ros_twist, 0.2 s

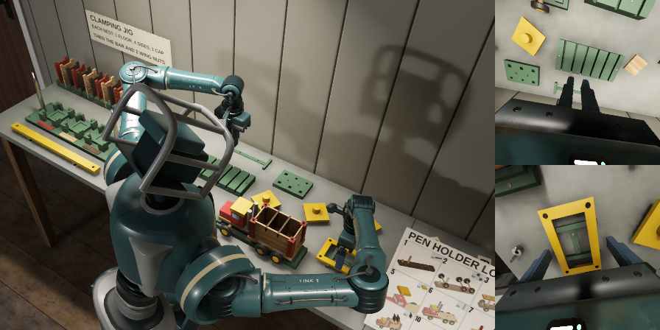R 518 -179 845, 1 1 -100, 91 42 1, 104. L 407 298 986, 0 -1 -100, -42 91 -1, 15. Base. Camera -234 -693 1983, 43 59 -68, 83 -55 4

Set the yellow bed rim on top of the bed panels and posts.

right_twist: {linear: {x: 0.000, y: 0.000, z: 0.000}, angular: {x: 0.00, y: 0.00, z: 0.00}}
right_gripper: {position: 0.104}
left_twist: {linear: {x: 0.004, y: 0.009, z: -0.007}, angular: {x: 0.00, y: 0.00, z: 0.00}}
left_gripper: {position: 0.015}
cmd_vel: {linear: {x: 0.000, y: 0.000}, angular: {z: 0.00}}
